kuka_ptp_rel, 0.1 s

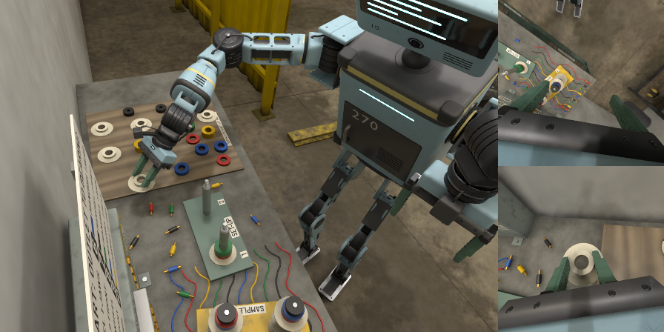R joints 108 52 -102 78 -116 42 44, 694 -397 934, 65 -3 -76, -4 -100 0, 42. L joints 141 39 -87 78 -71 116 -136, 507 268 1259, 0 0 -100, 0 100 0, 110. Torso joints 451. Base. Camera 985 259 1755, -51 -44 -74, -72 69 9

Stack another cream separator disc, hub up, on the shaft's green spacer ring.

R: PTP_REL {A1 1.07, A2 -0.35, A3 0.64, A4 2.66, A5 -0.51, A6 1.97, A7 0.88}
R: GRIP(32.1)
